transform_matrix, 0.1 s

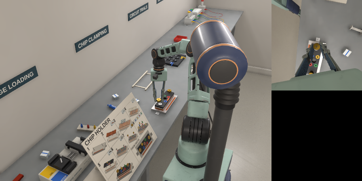R 375 -396 106, -8 16 -98, 90 44 0, 27. Base. Camera -165 788 1011, 43 -72 -55, -87 -49 -4
matrix: -0.434 0.897 -0.081 0.375 0.883 0.441 0.159 -0.396 0.179 -0.002 -0.984 0.106; gripper: 0.027
base: 0.000 0.000 0.000

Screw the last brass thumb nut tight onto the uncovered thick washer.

matrix: -0.434 0.897 -0.081 0.375 0.883 0.441 0.159 -0.399 0.179 -0.002 -0.984 0.103; gripper: 0.021
